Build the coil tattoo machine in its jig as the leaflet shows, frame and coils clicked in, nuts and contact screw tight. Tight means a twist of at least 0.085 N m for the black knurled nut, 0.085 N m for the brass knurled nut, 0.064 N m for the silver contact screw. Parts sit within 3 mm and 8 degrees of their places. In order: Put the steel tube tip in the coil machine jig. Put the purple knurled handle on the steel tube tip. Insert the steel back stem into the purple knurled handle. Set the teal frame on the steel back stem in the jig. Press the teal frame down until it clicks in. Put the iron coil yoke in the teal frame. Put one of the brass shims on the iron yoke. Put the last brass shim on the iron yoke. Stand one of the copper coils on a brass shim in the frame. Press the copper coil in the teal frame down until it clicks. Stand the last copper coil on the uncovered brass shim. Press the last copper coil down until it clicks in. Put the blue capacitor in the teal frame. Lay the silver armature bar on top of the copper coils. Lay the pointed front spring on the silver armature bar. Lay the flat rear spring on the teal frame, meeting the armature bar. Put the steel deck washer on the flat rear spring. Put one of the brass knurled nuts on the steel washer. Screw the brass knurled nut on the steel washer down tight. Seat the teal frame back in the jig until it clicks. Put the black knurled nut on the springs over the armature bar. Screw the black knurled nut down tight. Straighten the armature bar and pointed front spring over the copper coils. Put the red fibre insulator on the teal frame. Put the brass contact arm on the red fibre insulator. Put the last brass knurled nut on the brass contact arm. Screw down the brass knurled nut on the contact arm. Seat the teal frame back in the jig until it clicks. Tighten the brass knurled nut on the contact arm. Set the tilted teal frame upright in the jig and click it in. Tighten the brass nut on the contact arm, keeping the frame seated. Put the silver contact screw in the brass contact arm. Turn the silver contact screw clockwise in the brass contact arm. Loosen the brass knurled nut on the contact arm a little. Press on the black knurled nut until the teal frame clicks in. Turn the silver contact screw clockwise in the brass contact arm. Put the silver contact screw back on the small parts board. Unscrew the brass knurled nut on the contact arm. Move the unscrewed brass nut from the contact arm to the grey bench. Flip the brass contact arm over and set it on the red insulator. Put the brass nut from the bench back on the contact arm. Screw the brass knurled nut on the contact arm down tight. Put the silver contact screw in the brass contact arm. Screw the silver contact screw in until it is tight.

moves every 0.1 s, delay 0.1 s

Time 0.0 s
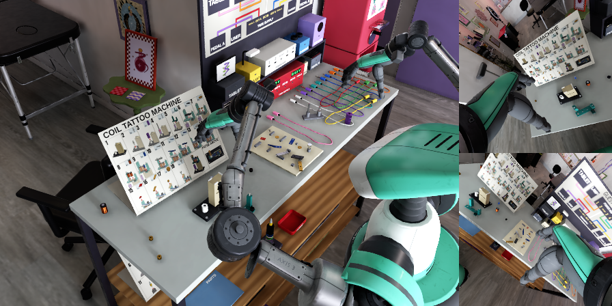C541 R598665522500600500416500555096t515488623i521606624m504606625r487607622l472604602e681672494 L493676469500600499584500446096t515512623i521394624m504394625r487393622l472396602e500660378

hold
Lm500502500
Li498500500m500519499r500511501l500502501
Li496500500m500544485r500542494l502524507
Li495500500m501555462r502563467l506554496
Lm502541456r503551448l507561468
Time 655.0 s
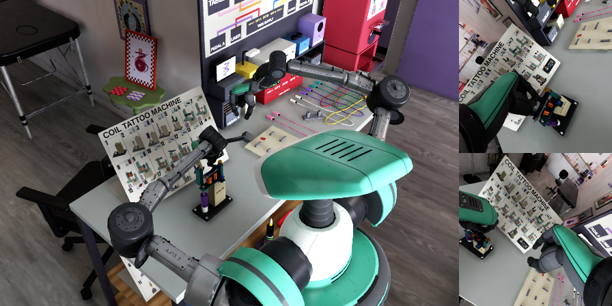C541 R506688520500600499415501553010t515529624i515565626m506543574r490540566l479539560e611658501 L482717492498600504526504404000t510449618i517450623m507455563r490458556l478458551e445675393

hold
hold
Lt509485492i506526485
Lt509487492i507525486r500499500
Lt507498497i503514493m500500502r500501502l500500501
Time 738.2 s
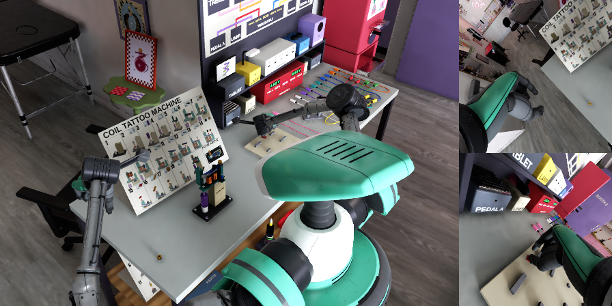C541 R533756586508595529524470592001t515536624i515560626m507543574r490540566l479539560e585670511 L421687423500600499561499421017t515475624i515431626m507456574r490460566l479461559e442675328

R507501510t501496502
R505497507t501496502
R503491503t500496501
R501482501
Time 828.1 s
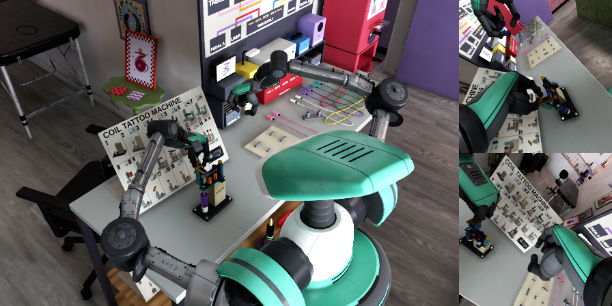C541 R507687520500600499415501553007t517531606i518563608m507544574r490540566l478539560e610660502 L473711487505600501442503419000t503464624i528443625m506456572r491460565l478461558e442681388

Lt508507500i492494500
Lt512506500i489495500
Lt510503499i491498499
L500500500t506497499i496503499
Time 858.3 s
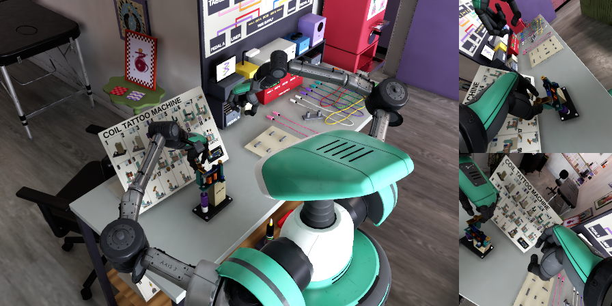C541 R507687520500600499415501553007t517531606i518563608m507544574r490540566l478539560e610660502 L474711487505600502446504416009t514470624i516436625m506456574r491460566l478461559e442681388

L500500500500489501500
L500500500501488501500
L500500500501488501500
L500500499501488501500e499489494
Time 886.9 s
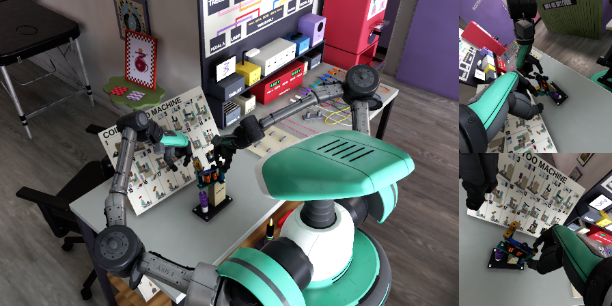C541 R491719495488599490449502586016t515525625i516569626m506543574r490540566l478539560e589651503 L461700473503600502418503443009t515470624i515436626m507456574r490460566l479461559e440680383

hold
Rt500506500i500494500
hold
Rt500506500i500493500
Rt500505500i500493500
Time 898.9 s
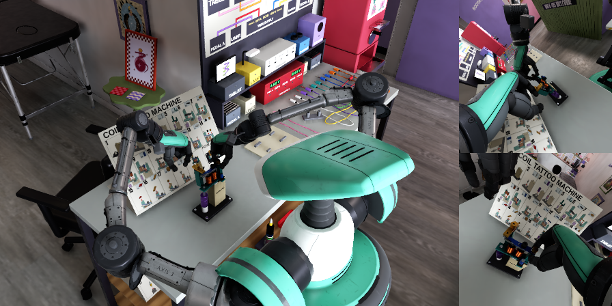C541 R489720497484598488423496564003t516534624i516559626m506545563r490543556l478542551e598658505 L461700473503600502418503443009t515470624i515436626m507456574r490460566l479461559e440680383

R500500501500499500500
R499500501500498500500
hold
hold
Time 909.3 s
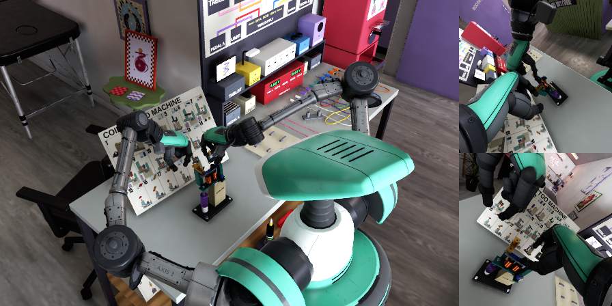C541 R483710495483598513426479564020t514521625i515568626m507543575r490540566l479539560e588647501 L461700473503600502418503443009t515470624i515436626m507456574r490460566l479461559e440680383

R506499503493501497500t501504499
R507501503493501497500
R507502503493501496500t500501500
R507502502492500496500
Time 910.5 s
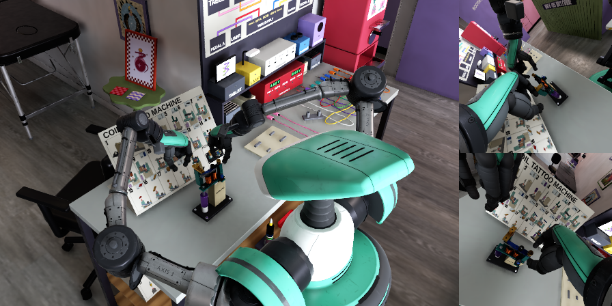C541 R489712496494599489427503568016t515525625i515568626m507543575r490540566l479539560e594652503 L461700473503600502418503443009t515470624i515436626m507456574r490460566l479461559e440680383

hold
R499506500
R499512501
R499514500
R500512500
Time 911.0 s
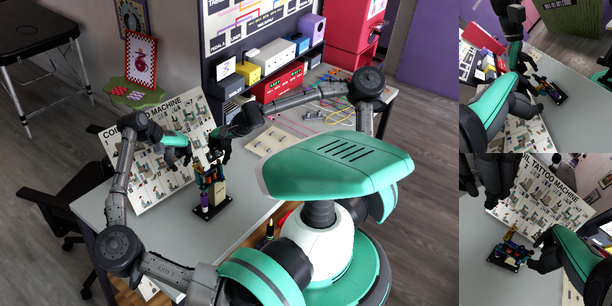C541 R489714497494599490427503568016t515525625i515568626m507543575r490540566l479539560e593652503 L461700473503600502418503443009t515470624i515436626m507456574r490460566l479461559e440680383

R500511500
R501510500
R501506500
hold
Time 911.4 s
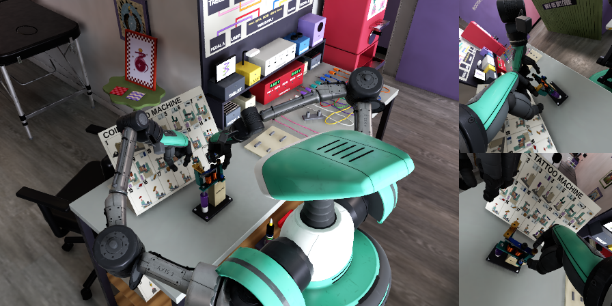C541 R489719497494599490427503568016t515525625i515568626m507543575r490540566l479539560e592653504 L461700473503600502418503443009t515470624i515436626m507456574r490460566l479461559e440680383

hold
hold
Rt500506500i500494500
hold
Rt500506500i500494500
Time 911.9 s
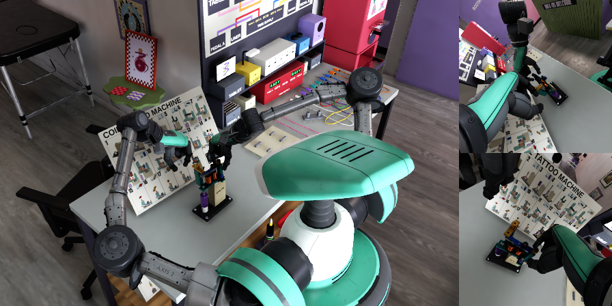C541 R489719497494599490427503568010t515529625i515564626m507543575r490540566l479539560e592653504 L461700473503600502418503443009t515470624i515436626m507456574r490460566l479461559e440680383

Rt500506500i501494500
Rt500505500i501494500
Rt500506500
Rt500504498i500495498m500500499
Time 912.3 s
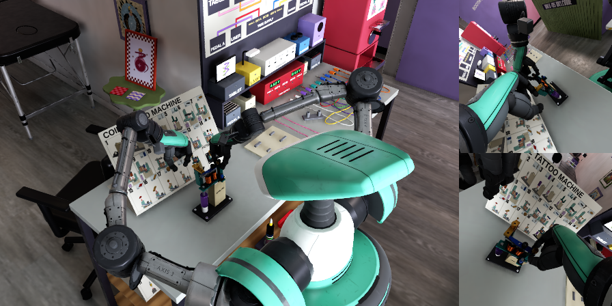C541 R489719497494599490427503568004t515533625i516561626m507543575r490540566l479539560e592653504 L461700473503600502418503443009t515470624i515436626m507456574r490460566l479461559e440680383

Rt500509497i501491497m500500497r500500497l500500498
Rt501511496i502489496l501500497
Rm500500497r500500497
Ri502489496m500500497r500500497l501501497
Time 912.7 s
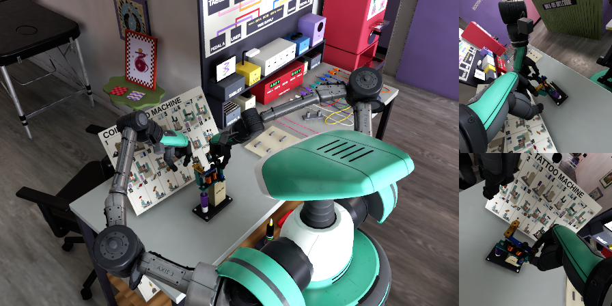C541 R489720497494599490427503568003t515533625i516560626m507543572r490540564l479539557e592653504 L461700473503600502418503443009t515470624i515436626m507456574r490460566l479461559e440680383

Rt501511497m500500497r500500497
Rm500500497r500500497l500500498
Rm500500497r500500497l500500498
hold
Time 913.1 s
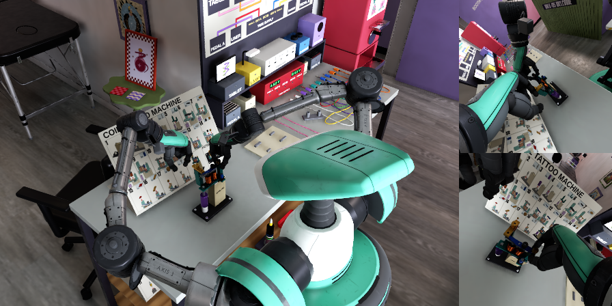C541 R489720497494599490427503568003t515533625i516560625m507544568r490540560l479540555e592653504 L461700473503600502418503443009t515470624i515436626m507456574r490460566l479461559e440680383

Rm500500497r500501497l500501498
hold
Rt501514496i502486496m500500497l500501498
Rt502521492i503479492m500501498r499502499l500501499
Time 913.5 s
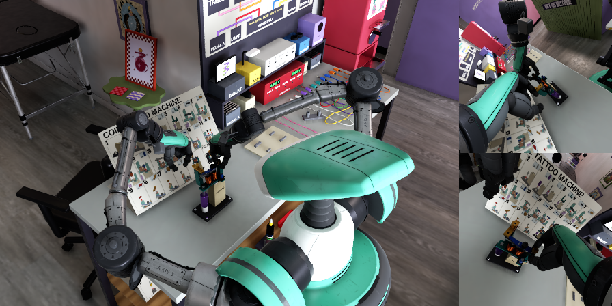C541 R489720497494599490427503568003t515534625i516560626m507544565r490541557l479541552e592653504 L461700473503600502418503443009t515470624i515436626m507456574r490460566l479461559e440680383

R500499500501500501500t503525490i504476489
Ri505475489
R500499500501499501500r500501499
hold
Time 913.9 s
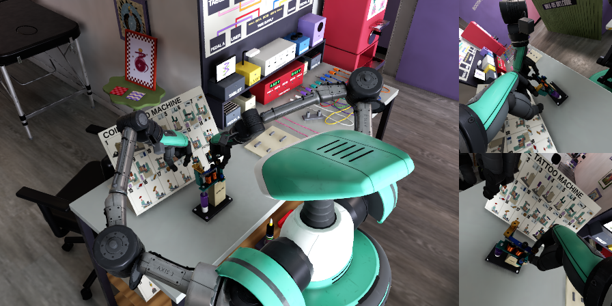C541 R489719497493599490427502568003t515534624i516559625m507545563r490542556l478542551e593653504 L461700473503600502418503443009t515470624i515436626m507456574r490460566l479461559e440680383

hold
R500499500500499501500
hold
R500499500501499501500
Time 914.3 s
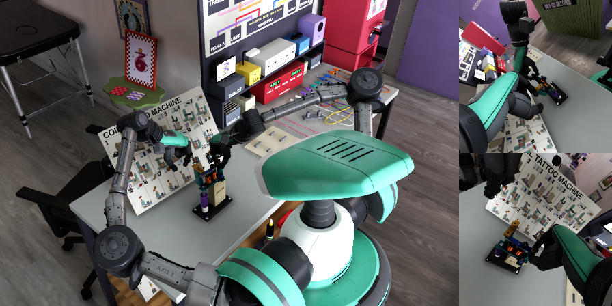C541 R489719497492599491426501567003t515534624i516559626m507545563r490543556l478542551e593654504 L461700473503600502418503443009t515470624i515436626m507456574r490460566l479461559e440680383

hold
hold
R500498500501499501500
hold
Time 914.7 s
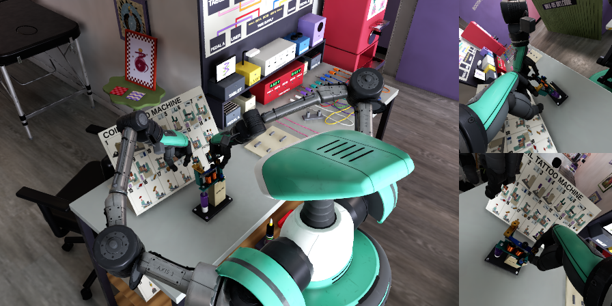C541 R489719497492599491425500566003t515534624i516559626m507545563r490543556l478542551e593654504 L461700473503600502418503443009t515470624i515436626m507456574r490460566l479461559e440680383

hold
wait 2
R500500500500500501500
R501500500
R501500500499500501500
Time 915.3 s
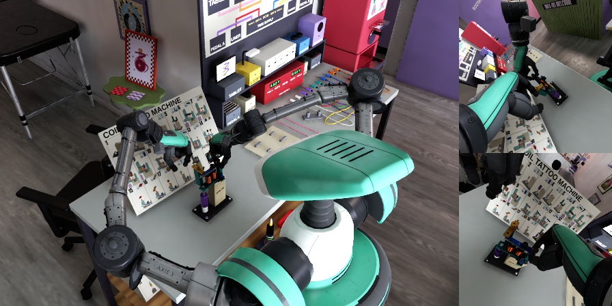C541 R489719497491599492425498566002t515534624i516559626m507545563r490543556l478542551e594654504 L461700473503600502418503443009t515470624i515436626m507456574r490460566l479461559e440680383

R501500500499500501500
hold
R501500500500500501500
R500500500500499502500
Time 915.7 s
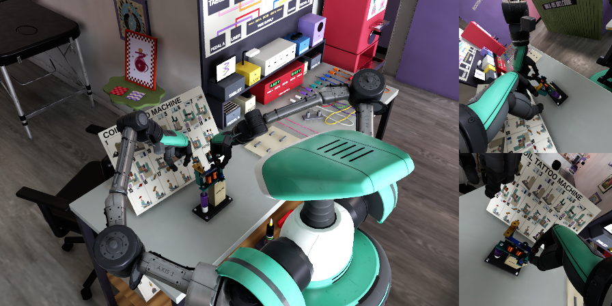C541 R489720497490599491425498566002t515534624i516559626m507545563r490543556l478542551e595655505 L461700473503600502418503443009t515470624i515436626m507456574r490460566l479461559e440680383

R500500500
R501500500499500501500
R501500500499500501500
hold
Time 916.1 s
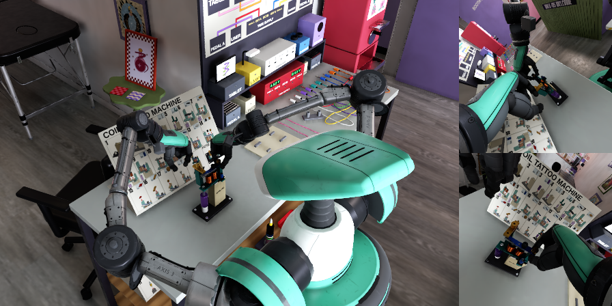C541 R489720497488599490424497565002t515534624i516559626m507545563r490543556l478542551e596656505 L461700473503600502418503443009t515470624i515436626m507456574r490460566l479461559e440680383

R501500500500500501500
hold
R501500500499500502500
R500500500
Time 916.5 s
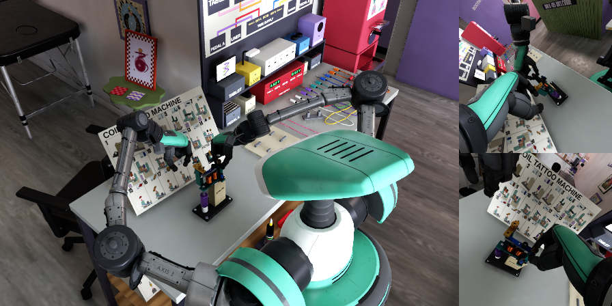C541 R490720497487599490424497565002t515534624i516559626m507545563r490543556l478542551e597657505 L461700473503600502418503443009t515470624i515436626m507456574r490460566l479461559e440680383

hold
R500500500500500501500
hold
R501500500499500501500
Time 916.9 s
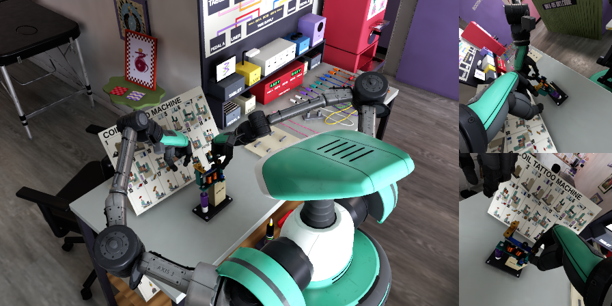C541 R490720497485598489424496565003t515534624i516559626m507545563r490543556l478542551e598657505 L461700473503600502418503443009t515470624i515436626m507456574r490460566l479461559e440680383

R501500500499500501500
hold
R500500500500500501500
hold
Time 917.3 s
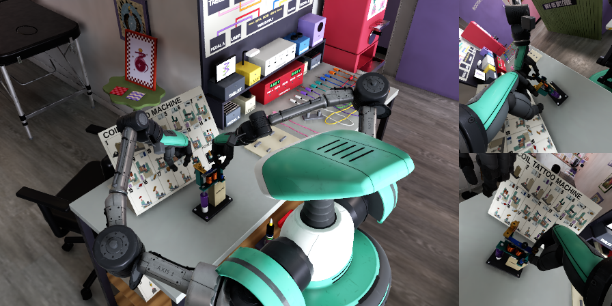C541 R490721497484598488424496565002t515534624i516559626m507545563r490543556l478542551e599658505 L461700473503600502418503443009t515470624i515436626m507456574r490460566l479461559e440680383

hold
Rt502519493i503481493
Rt501507498i501493498
Rt500499500i500501500
Rt500499500i500501500
Rt500498500i500501500
Ri500502500
Rt500495500i499505500m500500502r500499501l500499501
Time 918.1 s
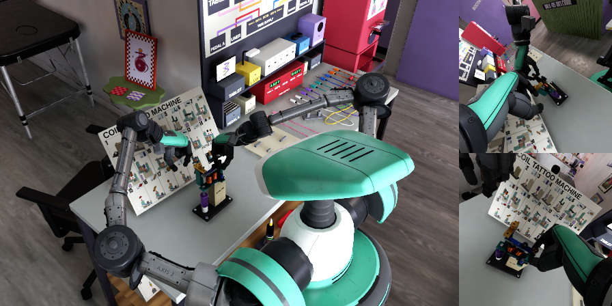C541 R490721497483598488424495565007t515531625i515561626m507545563r490543556l478542551e599658505 L461700473503600502418503443009t515470624i515436626m507456574r490460566l479461559e440680383

Rt500493499i499507499m500499505r500499502l500500503
Rt500495500m500499504r500498506l501498505
Ri500503500m500498505r500499504l500499503
R501499500m500498504l501498504
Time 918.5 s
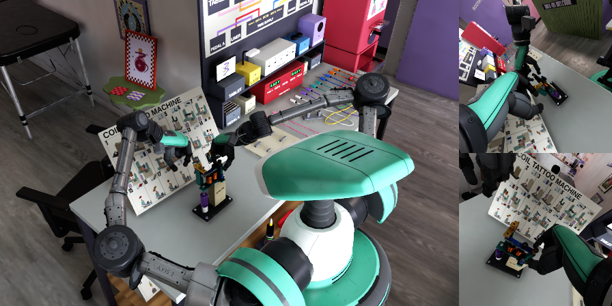C541 R490721497483598488424495565015t515525624i515568625m507544568r490541560l478540555e599658505 L461700473503600502418503443009t515470624i515436626m507456574r490460566l479461559e440680383

R501495499r500498503
R501489499m499500502r500498503l501499503
R500483500m499501502r500499503
R499480500
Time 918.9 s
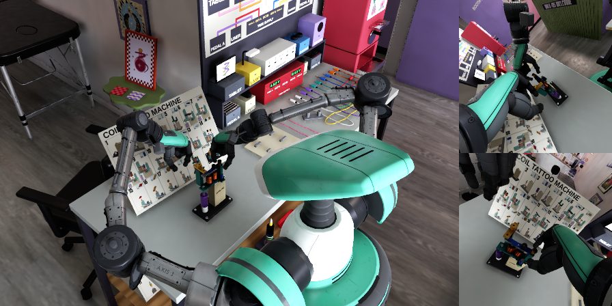C541 R490718497483598488424495565015t515525625i515569626m506542571r490539564l479539558e599658505 L461700473503600502418503443009t515470624i515436626m507456574r490460566l479461559e440680383

R498483499502500500500r500501501l500500501
R496488497504500500500m500501502r500501501
R495494496506500500500r500501501
R494496496506500501500t500504500i500496500
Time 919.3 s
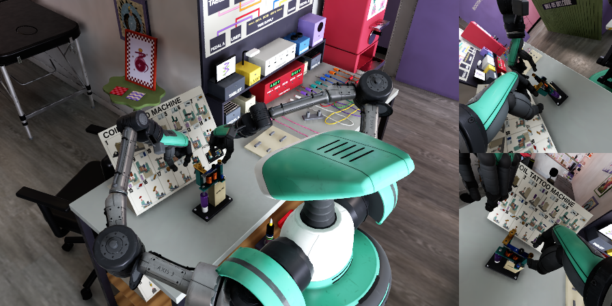C541 R489712497483598492424493565016t515525625i515569626m506543573r490540565l479539560e599655504 L461700473503600502418503443009t515470624i515436626m507456574r490460566l479461559e440680383

R493497496506501501500t501507499i501493499m500501500
R493497496506501501500t500503500i500497500e489494499
R494498496507501500500e489493499
R494498497507500500500m500500501e489494499
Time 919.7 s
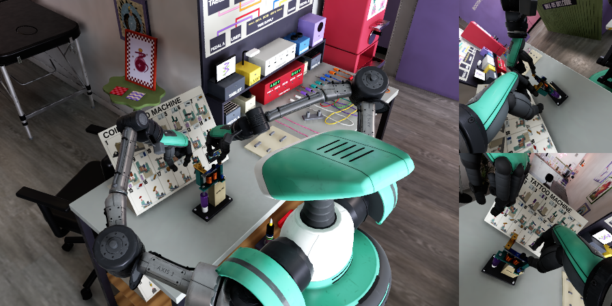C541 R486711496482598500425486565009t515530624i516564626m506544574r490540566l479539560e595652503 L461700473503600502418503443009t515470624i515436626m507456574r490460566l479461559e440680383

R494498497507500501500
R494498496507501501500
R494498496507501501500
R495498496506501500500
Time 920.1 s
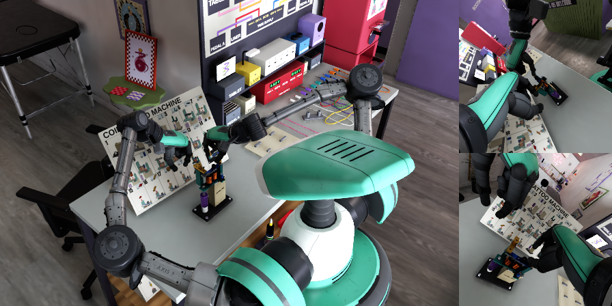C541 R484710495482598510426479564010t515529625i515565626m506544574r490540566l479539560e591649502 L461700473503600502418503443009t515470624i515436626m507456574r490460566l479461559e440680383

R496501497504500500500
R497504498502500500500
R499504500
hold
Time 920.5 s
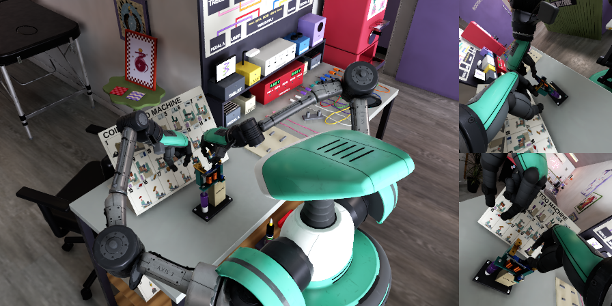C541 R482711494482597515426476563010t515529625i515565626m506544574r490540566l479539560e587647501 L461700473503600502418503443009t515470624i515436626m507456574r490460566l479461559e440680383

hold
hold
R500501500
R500502500
R500503499
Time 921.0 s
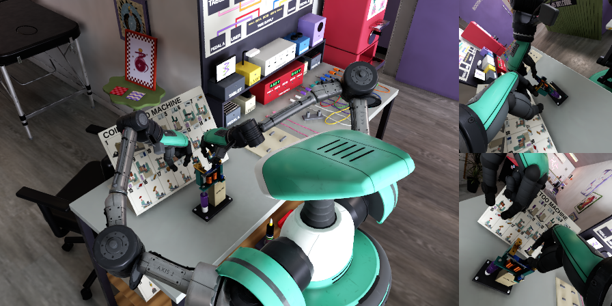C541 R482712494482597515426476563010t515529625i515565626m506544574r490540566l479539560e587647502 L461700473503600502418503443009t515470624i515436626m507456574r490460566l479461559e440680383

hold
hold
R500500500
hold
hold
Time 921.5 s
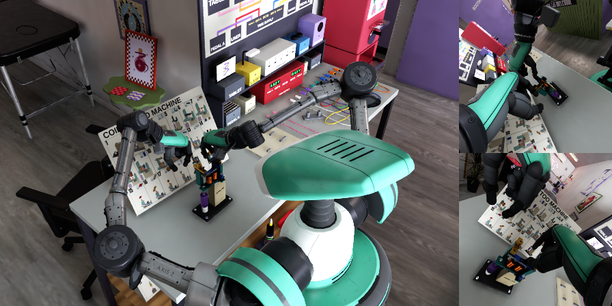C541 R482712494482597515426476563010t515529625i515565626m506544574r490540566l479539560e586647502 L461700473503600502418503443009t515470624i515436626m507456574r490460566l479461559e440680383

R500500500
R500501500
R500502500
hold
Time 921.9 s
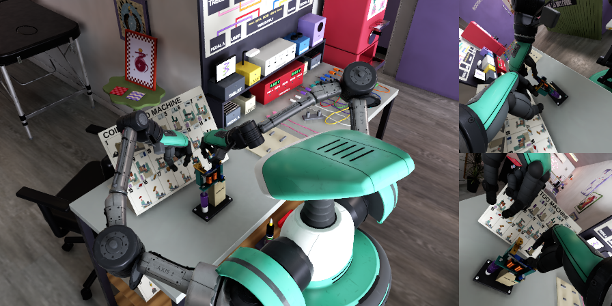C541 R482712494482597515426476563010t515529625i515565626m506544574r490540566l479539560e586647502 L461700473503600502418503443009t515470624i515436626m507456574r490460566l479461559e440680383

R500503500
hold
hold
Rt501498500
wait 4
R500503500t501498501
R500505500t501497501
hold
R500506500
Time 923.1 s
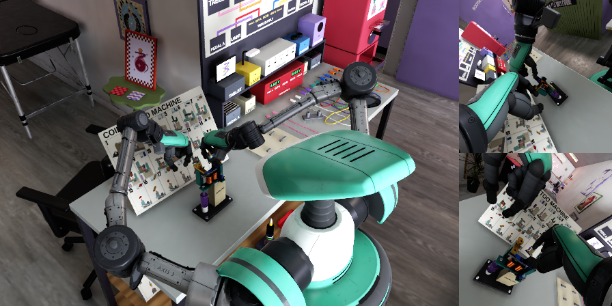C541 R482713494481597515426476563009t515530624i515565626m506544574r490540566l479539560e586648502 L461700473502600502418503443009t515470624i515436626m507456574r490460566l479461559e440680383

hold
R499507501t501496501
hold
Rt502495501
Rt502494501
hold
Rt502494502
Rt502494502
hold
Rt502493502
R500508500
R500509500
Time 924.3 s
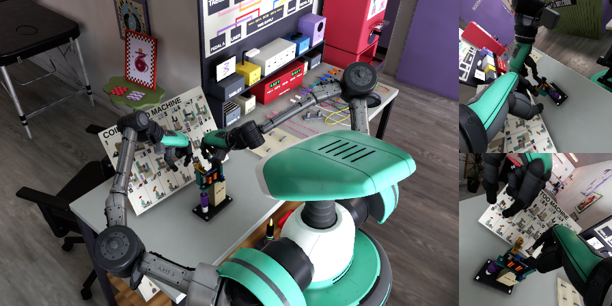C541 R482713494481597515426476563009t515530624i515565626m506544574r490540566l479539560e586648502 L461700473502600502418503443009t515470624i515436626m507456574r490460566l479461559e440680383

R500510501t502492502
R500510501
R500510501
R500510501t502491502
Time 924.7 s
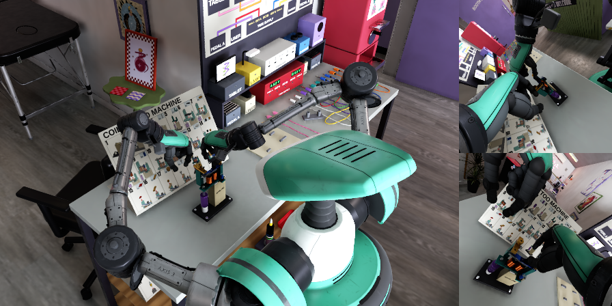C541 R482713494481597515426476563008t515531624i515565626m506544574r490540566l479539560e586648502 L461700473502600502418503443009t515470624i515436626m507456574r490460566l479461559e440680383

Rt502490502
hold
Rt502489502
Rt502488502
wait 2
R499505501t502487502
R499500501
R499495500t502487502
R500491499
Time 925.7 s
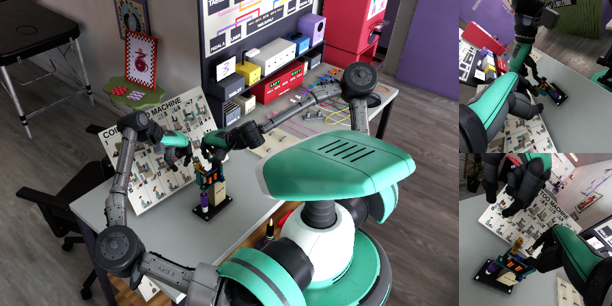C541 R482712494482597515426477563013t516526625i515565626m506544574r490540566l479539560e586647501 L461700473503600502418503443009t515470624i515436626m507456574r490460566l479461559e440680383

R500487499t500497500
R500485499t499507499
R500486499t498510499
R500488500
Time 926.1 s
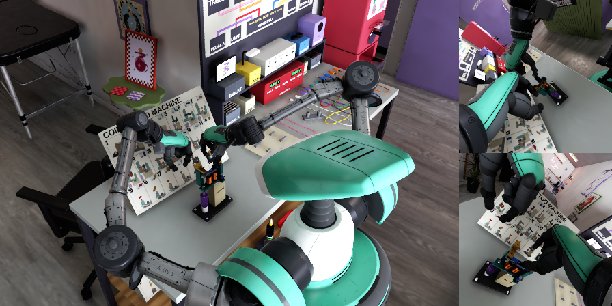C541 R482708494482597515426476563019t517521626i515565626m506544574r490540566l479539560e587646501 L461700473503600502418503443009t515470624i515436626m507456574r490460566l479461559e440680383

R500492500t499504499
hold
hold
hold
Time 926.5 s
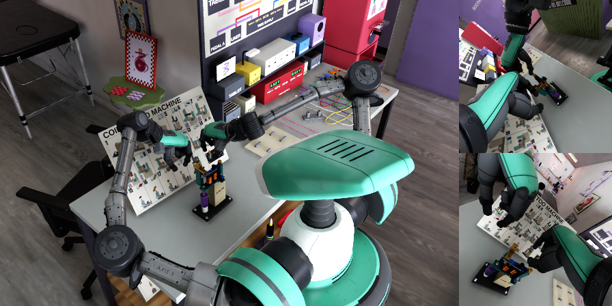C541 R482705494482597515426476563011t515528624i515565626m506544574r490540566l479539560e588645500 L461700473503600502418503443009t515470624i515436626m507456574r490460566l479461559e440680383

hold
Lt500505501i500494501m499501504
Lt499517502i499480502m499498520
Lt500531501i505468501m498477542
Lt500535498i505467498m500445545
Lt501526496i506478496m501443528
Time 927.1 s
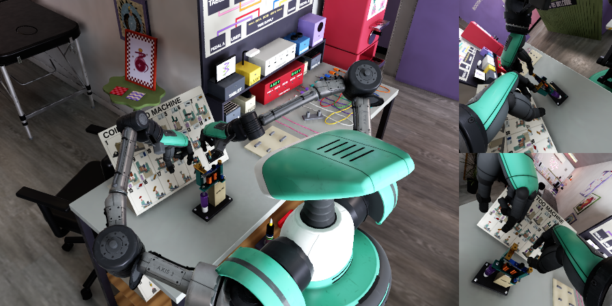C541 R482705494482597515426476563011t515528624i515565626m506544574r490540566l479539560e588645500 L461700473503600502418503443037t515486626i515416628m505453597r490460566l479461559e440680383

Li505490497m502464507
Lt500505499m501484500
hold
hold
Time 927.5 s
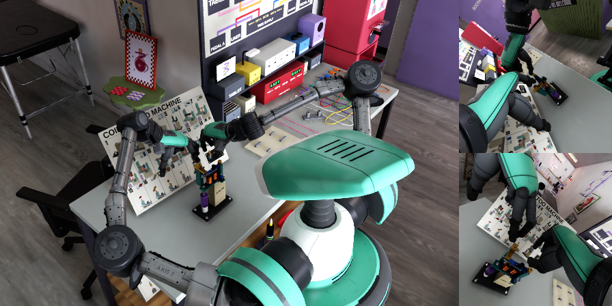C541 R482705494482597515426476563011t515528624i515565626m506544574r490540566l479539560e588645500 L461700473503600502418503443096t515512623i523398625m506397625r490460566l479461559e440680383

R501499501 L501500500t500497501i501498500
R503493504500499499500 L503501503500496500500t500489502i501504500m500506500
R508486508499499498500 L506502506500492500500t500484501i501510500m500512499
R516482517497497497500 L509503509500488500500i500512500
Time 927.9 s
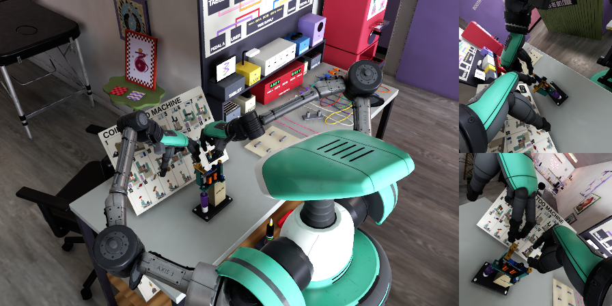C541 R482704494482597515425477562011t515528624i515565626m506544574r490540566l479539560e589645500 L461700473503600502419503442096t515509624i524399626m506395626r490460566l479461559e440680383

R525482525496496495500 L511503512500486500500t500490500i500510500m500511500
R531482532495495493500 L513504514500484500500t500490500i500511500m500512501
R532480534495495492500 L515505515500483499500t500486500i500511500m500512500
R532480534494495492500e526522503 L514505514500482499500t500488500i500511500m500512500
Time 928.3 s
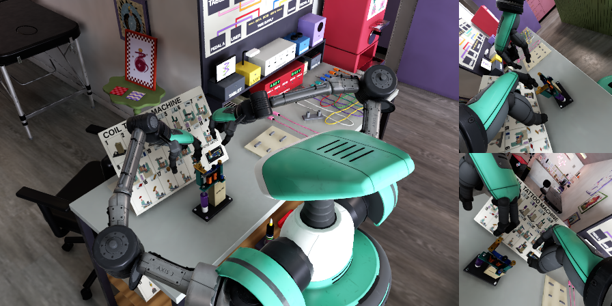C541 R491697503487599510421484560011t515528624i515565626m506544574r490540566l479539560e601650501 L465702478502600502431503427065t515492625i524414626m506411626r490460566l479461559e440680383

R530480533495494493500 L513505514500482500500t500490500i500512500m500512500
R528483530495495493500 L513504513501483500500t500491500i500512500m500512500
R523485524496496494500 L512505512501485500500t500491500i500512500m500512500e502490502
R514491514 L508508509500489500500t500491500i500507500e502494503
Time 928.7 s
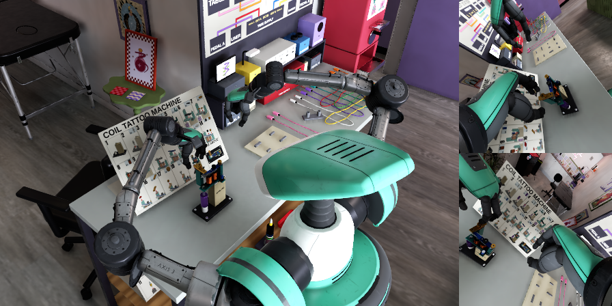C541 R504690516497600501416496555011t515528624i515565626m506544574r490540566l479539560e610658501 L471704484502600502451503413036t515479625i524429626m506426626r490460566l479461559e440678384

L505510505500493500500t500496500i500504500m500505500e501498502
L503508502t500500499i500502500m500501500
Lt500494498i499505499m500504499r500499499
Lt500498500i500500499m500502500r500499500
